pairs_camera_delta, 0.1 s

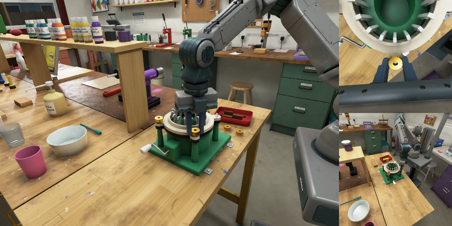R 77 50 594, 4 90 44, 98 -12 15, 26. Camera 1312, -4 -89 -44

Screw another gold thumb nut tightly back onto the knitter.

position x=+0 y=+0 z=+0 rotation rx=+1.8 ry=+28.3 rz=+13.8 grip=-26
